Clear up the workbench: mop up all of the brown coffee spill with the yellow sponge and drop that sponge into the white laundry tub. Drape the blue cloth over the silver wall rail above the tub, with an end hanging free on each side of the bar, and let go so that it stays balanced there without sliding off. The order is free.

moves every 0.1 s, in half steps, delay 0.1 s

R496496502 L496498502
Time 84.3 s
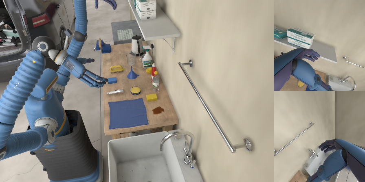C541 R450620429559560554548529417116t515473639i523611642m506611642r489611637e339663357 L444593573543553427421483441116t515527639i523389642m506389642r489389637e365670642

R496496502
hold
R496498502e502496495 L496498502e502500508
Re501492493 Le502498513
Re498488492 Le501496515
R497500504e500488491 L497500504e502498517
Re499486489 Le500496518
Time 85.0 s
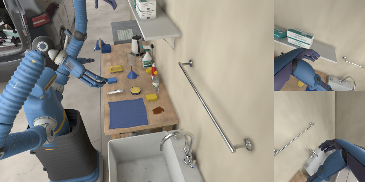C541 R450620429559560554548528417116t515473639i523611642m506611642r489611637e338661355 L444593573543553427421483441116t515527639i523389642m506389642r489389637e364669644

Re498484487 L499500503e498494519
R498500501e497482486 Le497494521
Re496480484 Le496492524
Re498478483 Le496490524
Re498478483 Le496490524
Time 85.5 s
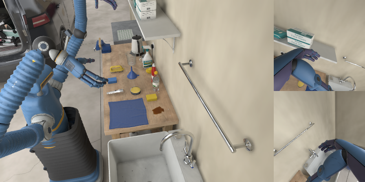C541 R450620429559560554548528417116t515473639i523611642m506611642r489611637e337656351 L444593573543553427421483441116t515527639i523389642m506389642r489389637e363666650

Re498476483 Le495488525
Re496474482 Le495486525
Re497474481 Le493486526
Re497474481 Le493486526
Re498474483 Le493486526
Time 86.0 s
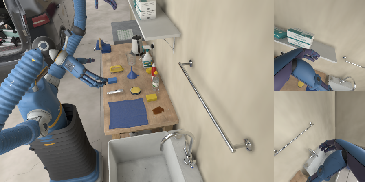C541 R450620429559560554548528417116t515473639i523611642m506611642r489611637e335650346 L444594573543553427421483441116t515527639i523389642m506389642r489389637e361662656

Re498474483 Le492486524
Re498476483 L496500502e494486523
Re499474485 Le493486521
Re499474485 Le493484521
Re501474484 Le493484521
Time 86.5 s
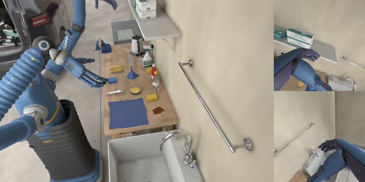C541 R450620429559560554548528417116t515473639i523611642m506611642r489611637e334643342 L444594573543553427421483441116t515527639i523389642m506389642r489388637e358658662

Re501474484 Le491482522
R496496502e501474484 L495496503e490482521
Re501476484 Le490482521
Re502476486 Le492482520
Re504476485 Le491482518
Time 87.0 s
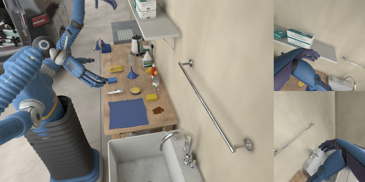C541 R450620429559560554548528417116t515473639i523611642m506611642r489611637e334637338 L444594573543553427421483441116t515527639i523389642m506389642r489389637e356653667

Re504478485 Le491482518
Re504478487 Le491482518
Re504480487 Le492484515
R496496500e504484489 L496496502e495486512
Re503486492 Le496490509
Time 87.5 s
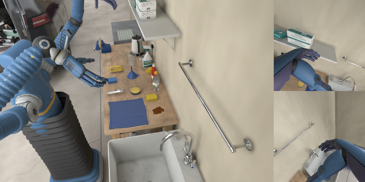C541 R450620429559560554548528417116t515473639i523611642m506611642r489611637e335632334 L444593573543553427421483441116t515527639i523389642m506389642r489389637e353648671

Re504488494 Le497492508
hold
Re503492496 L496494502e500494504
Le499496503
hold
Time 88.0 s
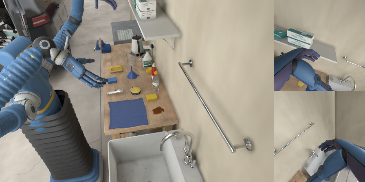C541 R450620429559560554548528417116t515473639i523611642m506611642r489611637e335629333 L444593573543553427421483441116t515527639i523389642m506389642r489389637e352646672

hold
hold
hold
R496494502
hold
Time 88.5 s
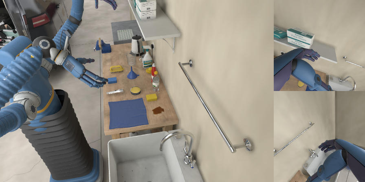C541 R450620429559560554548528417116t515473639i523611642m506611642r489611637e335629333 L444593573543553427421483441116t515527639i523389642m506389642r489388637e352646673

hold
hold
Rr500488501
Rr499450491
Ri501500500r500427464
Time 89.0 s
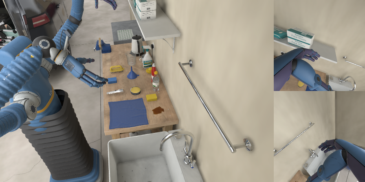C541 R450620429559560554548528417116t515473639i523611642m506611642r489593638e335629333 L444593573543553427421483441116t515527639i523389642m506389642r489388637e352646673

Rr502437437
Rr502470444
hold
Rr501500491
hold
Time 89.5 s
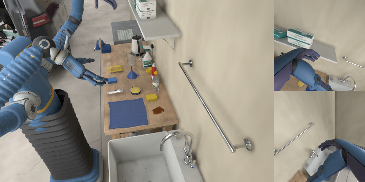C541 R450620429559560554548528417116t515473639i524611642m506611642r491531572e335629333 L444593573543553427421483441116t515527639i523389642m506389642r489388637e352646672

R498508496t500503501i500496500m500496500
R501530488503500501500t500507502i500493500m500493500
R504558476504502500500t500510502i500490500m500490500
R508582462507502501500t500508502i500490500m500489500
R510596457507502501500t500508501i500495500m500495500
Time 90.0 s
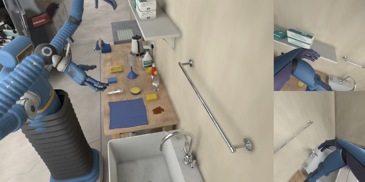C541 R451631424559558555547531417104t515481641i524600642m506601642r491531571e336640327 L444593574543553427421483441116t515527639i523389642m506389642r489388637e352646672

R511602454508502503500t500506501i499500500m501500500e524618454
R509604455508502503500t500503500i500498500m500498500e528634457
R510606457508502503500i500498500e530648462
R509604460507502501500
R511604459507504501500
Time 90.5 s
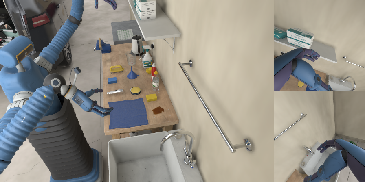C541 R454659412559555559545538419095t515486641i524597642m506596642r491531571e343677317 L444593573543553427421483441116t515527639i523389642m506389642r489388637e352646673

R509602460507504501500
R510600462508502503500
R511600463508502503500e520682521
R512604465505502502500e504666530
R513608471505504502500e489650532
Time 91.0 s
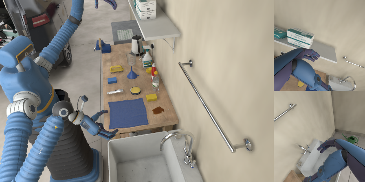C541 R458686402560551562543544421095t515486641i524597642m506596642r491531571e350726320 L444593573543553427421483441116t515527639i523389642m506389642r489388637e352646673

R514608479505504502500e479630535
R517608489504504500500e471608532
R519608502503504501500e470588529
R520608517503504501500e472568525
R523602533e480548519
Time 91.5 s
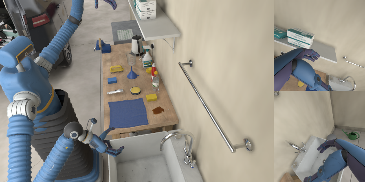C541 R463715400561549562540548422095t515486641i524597642m506596642r491531571e343753328 L444593573543553427421483441116t515527639i523389642m506389642r489388637e352646673

R525596550498504501500
R526588565496504500500
R525574581495504498500
R525564590495504498500
R524552598493502499500
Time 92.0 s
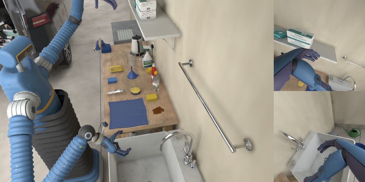C541 R471738417563551558538545419095t515486641i524597642m506596642r491531571e349757332 L444593573543553427421483441116t515527639i523389642m506389642r489389637e352646673

R523542605493502499500
R521534610492502497500
R521528613490502498500
R521522613490502498500e597556592
R521520614490502498500e595550596
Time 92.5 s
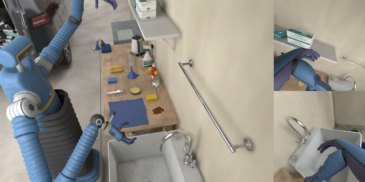C541 R478748445565555553537538415095t515486641i524597642m506596642r491531571e373769350 L444593573543553427421483441116t515527639i523389642m506389642r489389637e352646673

R521520613490502498500e589544601
R521520613491502500500e583540604
R521520613491502500500e577534605
R521522613490502498500e571530606
R522520612490502498500e565524604
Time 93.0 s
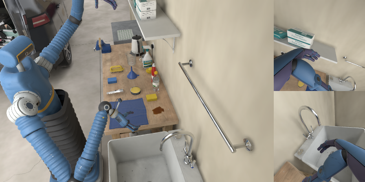C541 R484754474567559546535530411095t515486641i524597642m506596642r491531571e394779376 L444593574543553427421483441116t515527639i523389642m506389642r489389637e352646673

R521520610492502497500e559518605
R521520610492502497500e555514605
R521522610490502498500e550510605
R521522610490502498500e546506605
R521520610490502498500e543500604
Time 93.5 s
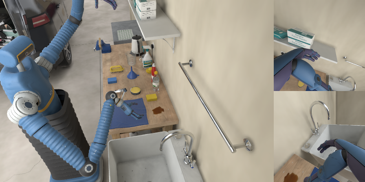C541 R490761503568561540534521408095t515486641i524597642m506596642r491531571e408782404 L444593574543553427421483441116t515527639i523389642m506389642r489388637e352646673

R521520610492502497500e538498604
R521520608492502497500e534496604
R521520608490502498500e530492606
R521520610491502500500e529488606
R521522610491500500500e524486606
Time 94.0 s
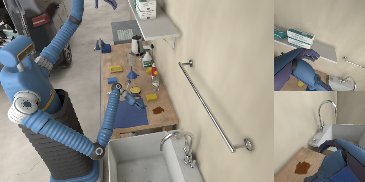C541 R496767532570564533532513406095t515486641i524597642m506596642r491531571e417780431 L444593574543553427421483441116t515527639i523389642m506389642r489389637e352645672

R521520608492500497500e521484608
R521520608492502497500e515482611
R521520610490502498500e512476613
R521520608490502498500e507472613
R520518602492502497500e503472608
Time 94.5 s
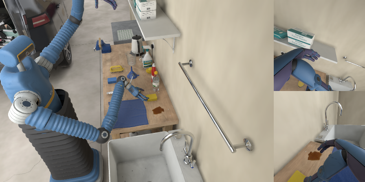C541 R503774561571565526531504405095t515486641i524597642m506596642r491531571e421774459 L444593574543553427421483441116t515527639i523389642m506389642r489388637e352645672

R515514584495502498500e499476592
R510510560496500500500e504474565
R505504533497500499500e507474537
R503498510
L496496493
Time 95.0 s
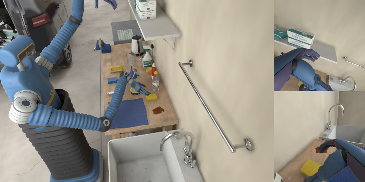C541 R506777575572565522529499404095t515486641i524597642m506596642r491531571e422768472 L444593574543553427421483441116t515527639i523389642m506389642r489389637e352645672

hold
hold
R497496499
hold
R496494497
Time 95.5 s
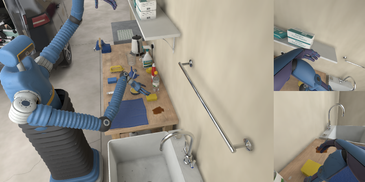C541 R506777575572565522530500405095t515486641i524597642m506596642r491531571e422768473 L444593574543553427421483441116t515527639i523389642m506389642r489388637e352645672

R496492496
hold
hold
hold
hold
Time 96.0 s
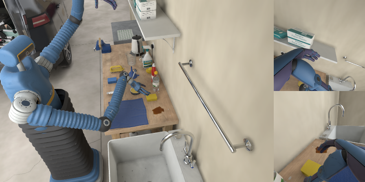C541 R505776575572565522530500404095t515486641i524597642m506596642r491531571e422768472 L444593574543553427421483441116t515527639i523389642m506389642r489388637e352645672

R507510501499502503500t500502502i500497500m500497500e508484512
R517526503500508504500t500503501i500496500e515470517
R529542504499512507500t500505503i500498500r500500499e519460529
R533554504499516507500t500508503i500497500m500496500r500500497e517456538
R533554504499514507500t500501500m500497500r500500499e512458541
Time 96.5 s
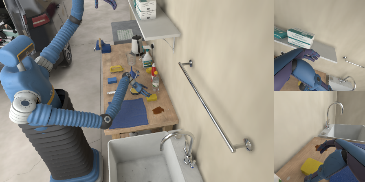C541 R511786576571568516522500402087t515491644i524593642m506593642r491531570e426761476 L444593574543553427421483441116t515527639i523389642m506389642r489389637e352645672

R528548502499510507500t500503497i500495500m500495500r500500501e508464538
R516538501500506504500i500495500m500496500e505472529
R508536498e505478520
R503530496t500504499e505484515
R503522496t500501500e504488516
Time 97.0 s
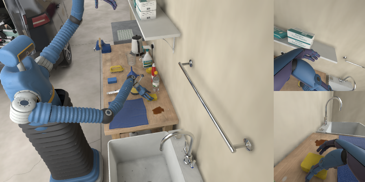C541 R515797577570571512517500401078t515494641i524587642m506587642r491531571e428755481 L444593574543553427421483441116t515527639i523389642m506389642r489388637e352645672

R501512497t500504502i500497500m500497500r500500499
Rt500501500i500499500m501500500r500500499
Rt500503501i500499500m500499500
Rt500505501i500498500m500498500r500501497
Rt499500500i500497500m500496500r500500501
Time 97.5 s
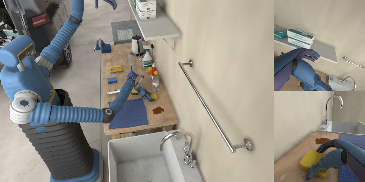C541 R516799577570571512517500401073t515497643i524585642m506586642r491532569e429754481 L444593574543553427421483441116t515527639i523389642m506389642r489388637e352645672

Rt500502500i500494500m500493500r500500501
Rt500504500
Rt500509501i500495500m500495500
Rt500505501i500495500m500495500
Rt500505501i500495500m500495500
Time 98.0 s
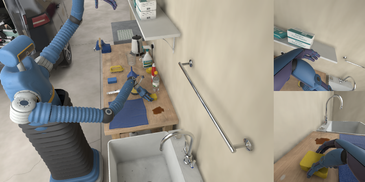C541 R516799577570571512517500401059t515504643i524578642m506578642r491531570e429754481 L444593574543553427421483441116t515527639i523389642m506389642r489389637e352645672

Ri500499500m500499500
Rt500507501i500498499m500498499r500500499
Rt500511501i500496499m500495498r500500496
R500494496t500511501i499495499
R500482487t500510501i499494499m500494499r500500496e510484497
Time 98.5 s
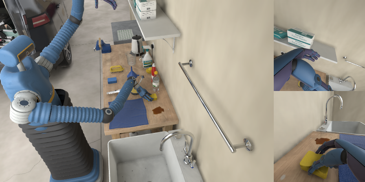C541 R516799577570571512517500401047t515512644i524574642m506574641r491532567e429754481 L444593574543553427421483441116t515527639i523389642m506389642r489389637e352645672

R500472473i500495500m500495500r500501496e517480480
R502476454t500504500
R503488438t500502500r500501497
R506496428t500501500m500497500r500501498
R504498428m500497500r500501500e509508442
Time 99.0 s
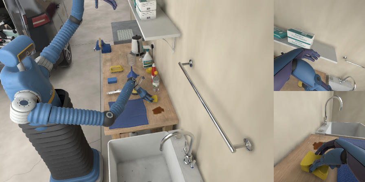C541 R517795565570571512517500401041t515514644i524570642m506571642r491533562e433753467 L444593574543553427421483441116t515527639i523389642m506389642r489389637e352645672

R504500440t500501500r500500502e506506454
R501500457t500501500r500499503e504504473
R498500479r500499503e500504491
Rt500501500r500499503e500500504
R498496496
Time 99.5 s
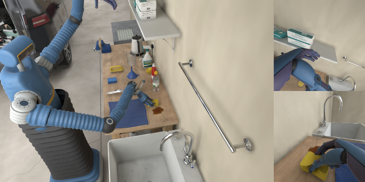C541 R517796556570571512517500401041t515514644i524569642m506570642r491532566e434754459 L444593574543553427421483441116t515527639i523389642m506389642r489389637e352645672

R498496496500502500500r500500502
Rm500499500
Rr500500502
R499502494t499500500
R501514484
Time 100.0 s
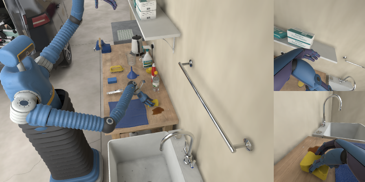C541 R518797555570571512516500401041t515514644i524569642m506570643r491532569e434754458 L444593574543553427421483441116t515527639i523389642m506389642r489389637e352645672

R504518471
R504514460t500501500
R506506450e502502463
R507502443e504498455
R510498439
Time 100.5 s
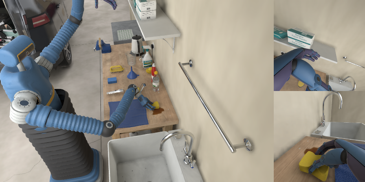C541 R519800545570571512516500401042t515512644i524569642m506569642r491532569e434756449 L444593574543553427421483441116t515527639i523389642m506389642r489388637e352645672

R508500440
R510500439
R508500440e500498455
R509498442
R513498440
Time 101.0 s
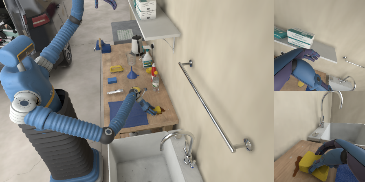C541 R522800531570571512516500401042t515512644i524569642m506569642r491532569e434756436 L444593574543553427421483441116t515527639i523389642m506389642r489388637e352645672

R522500451
R538498472
R549498491e509486522
R555498504e513480534
R549498513
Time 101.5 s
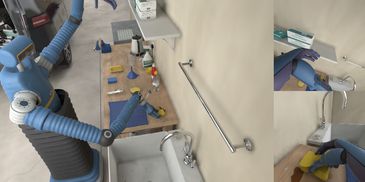C541 R532800525570571511516500401042t515512644i524569642m506570642r491532569e435753434 L444593574543553427421483441116t515527639i523389642m506389642r489389637e352645672

R540496527
R523496538
R506496548
R493498553
R487498555e499496561
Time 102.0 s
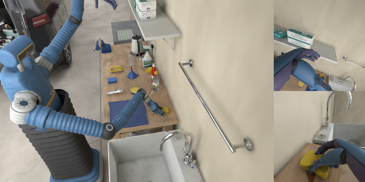C541 R537800535570571511516500401041t515513644i524569642m506570642r491532569e436752447 L444593574543553427421483441116t515527639i523389642m506389642r489388637e352645672

R487498555
R489496555
R487496555
R488494553
R488482539
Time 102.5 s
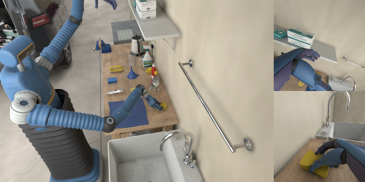C541 R534800550570571511516500401041t515513644i524569642m506570642r491532569e435752461 L444593574543553427421483441116t515527639i523389642m506389642r489388637e352645672

R488462517e505482520
R492450497
R493450486
R495464485
hold
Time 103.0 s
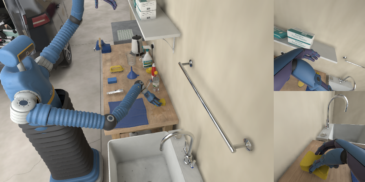C541 R533791551570571512516500401041t515513644i524569642m506570642r491532569e436748459 L444593574543553427421483441116t515527639i523389642m506389642r489388637e352645672

R497492499
hold
R497496499
hold
R496496493500498500500
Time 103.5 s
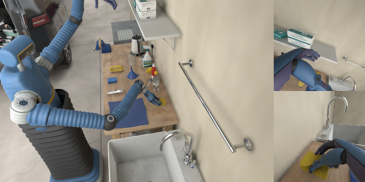C541 R533790551570571511516500401041t515513644i524569642m506570642r491532569e437748459 L444593574543553427421483441116t515527639i523389642m506389642r489388637e352645672

R490494476498496501500
R484490454498492501500
R475488428496488500500e506498410
R468486409496484500500
R463484395494482501500
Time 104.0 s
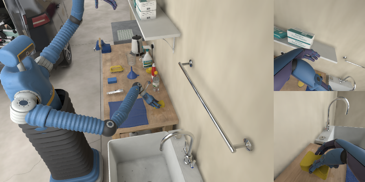C541 R528789538569571515524497403041t515513644i524569642m506570642r491532569e438748440 L444593574543553427421483441116t515527639i523389642m506389642r489389637e352645672

R462484392495480503500e491494370
R462484392495480503500e487486370
R464482393495480503500e481482373
R462484394494480501500e474482377
R462484394494482501500e468478377
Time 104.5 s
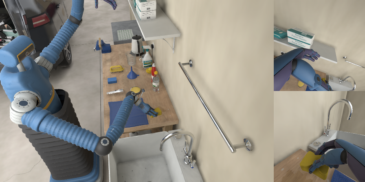C541 R518785511564573523541493409041t515513644i524569642m506570642r491532569e433745405 L444593574543553427421483441116t515527639i523389642m506389642r489388637e352645673

R462484392495482503500e462476378
R463484391493480504500e455472379
R463484391492480502500e448472383
R462482394494480501500e443464385
R462482394495482503500e437462388
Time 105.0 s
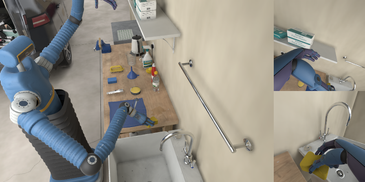C541 R508782484559576529556488418041t515513644i524569642m506570642r491532569e420737373 L444593574543553427421483441116t515527639i523389642m506389642r489388637e352646673

R462484394495482503500e432460391
R462490394494482501500e425462394
R462500394494482501500e420462402
R463516395496484502500e416470412
R464532402496486502500e420474424
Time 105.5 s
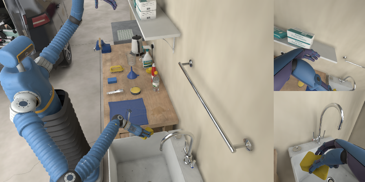C541 R499782457553578534568485429041t515513644i524569642m506570642r491532569e400727347 L444593573543553427421483441116t515527639i523389642m506389642r489388637e352646673

R467554411496490502500
R472568422498494501500
R476582434
R478586442e465510479
R479586448e473512487
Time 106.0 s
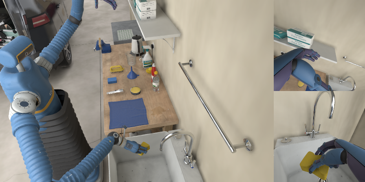C541 R492801437550579536572485433041t515513644i524569642m506570642r491532569e385726335 L444593573543553427421483441116t515527639i523389642m506389642r489388637e352646673

R481578453e479512490
R483560466
R489538479
R495516489
R496502497
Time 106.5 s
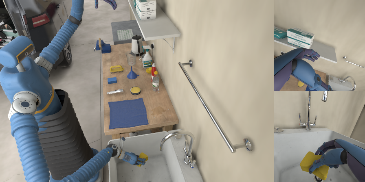C541 R489815429550579536572485433041t515513644i524569642m506570642r491532569e381728334 L444593573543553427421483441116t515527639i523389642m506389642r489389637e352646673

hold
hold
R498496501
hold
hold
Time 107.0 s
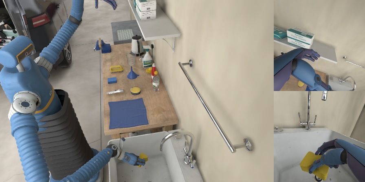C541 R489815429550579536572485433041t515513644i524569642m506570642r491532569e381728333 L444593573543553427421483441116t515527639i523389642m506389642r489389637e352646673

R499496503
hold
hold
hold
Rt500499500i500502501m500501500
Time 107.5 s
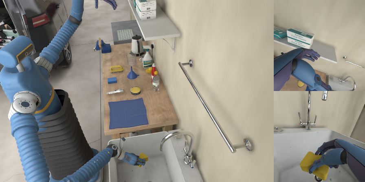C541 R489815429550579536572485433041t515513644i524569642m506570642r491532569e381729334 L444593573543553427421483441116t515527639i523389642m506389642r489388637e352646673

Rt500492499i500509501m500508500r500500501
Rt500484498i500516501m500515500
Rt500484498i500516500m500516500
hold
hold
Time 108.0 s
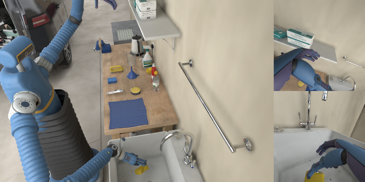C541 R489815429550579536572485433075t515497642i524587643m506587643r491532570e381729334 L444593573543553427421483441116t515527639i523389642m506389642r489388637e352646673

hold
Rr500499501
hold
hold
hold
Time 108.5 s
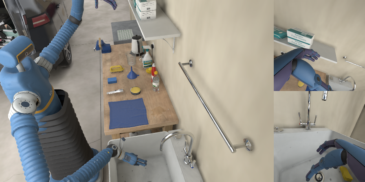C541 R489815429550579536572485433077t514495642i524588643m506588643r491531571e381729334 L444593573543553427421483441116t515527639i523389642m506389642r489389637e352646673

hold
hold
hold
Rt501496500i499504500m499492497
Rt500489500i496512501m498474486
